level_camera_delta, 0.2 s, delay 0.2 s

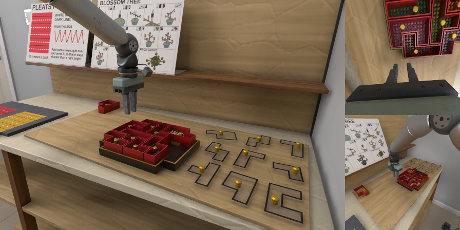R -149 256 780, 1 100 1, -49 1 -87, 24. Base. Camera 346, 0 33 94, 100 -1 0

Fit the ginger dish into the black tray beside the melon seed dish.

R431501575502499500500
